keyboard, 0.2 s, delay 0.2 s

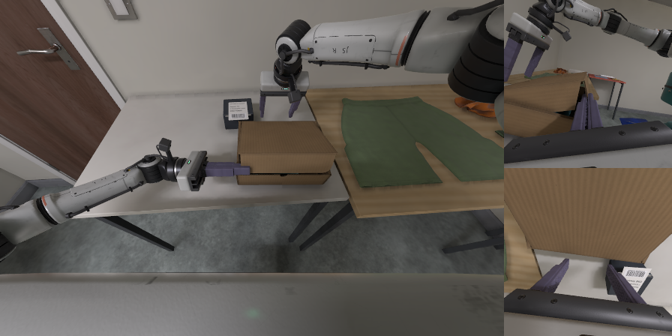R 88 378 514, 0 94 35, -100 0 0, 92. L -17 381 269, 100 0 1, 0 -33 -95, 2. Base. Head 0 54. Camera 488, 0 81 58, 100 0 0

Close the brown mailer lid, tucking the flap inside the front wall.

R> a1 f1 L> x1
